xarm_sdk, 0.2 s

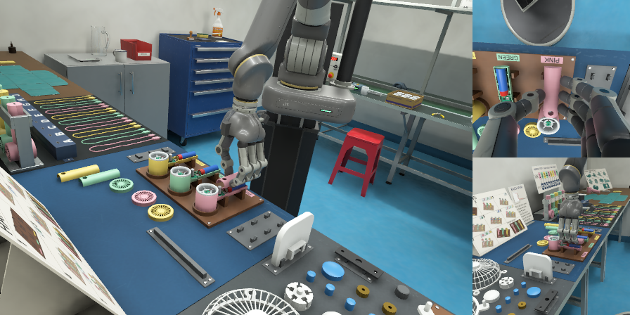R 411 -134 88, 0 0 -100, 58 81 -1, 24, tips 0 -23 175, 30 24 178, 0 24 178, -30 24 178. Base. Camera 1206 -52 502, -90 -10 -42, -16 98 12
arm.set_servo_cartesian([411.5, -133.6, 88.0, -179.7, -0.1, 144.2])
arm.set_gripper_position(133)
arm.move_thumb(0.0, -23.1, 175.3)
arm.move_index(30.3, 24.0, 178.2)
arm.move_middle(0.0, 24.1, 177.8)
arm.move_ring(-30.3, 24.3, 177.9)
base.move(0.0, 0.0, 0.0)

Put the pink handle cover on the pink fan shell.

arm.set_servo_cartesian([416.2, -140.4, 78.2, -181.0, -0.2, 143.2])
arm.set_gripper_position(48)
arm.move_thumb(0.0, -17.0, 173.3)
arm.move_index(30.3, 19.2, 176.6)
arm.move_middle(0.0, 21.1, 176.8)
arm.move_ring(-30.3, 21.2, 176.9)
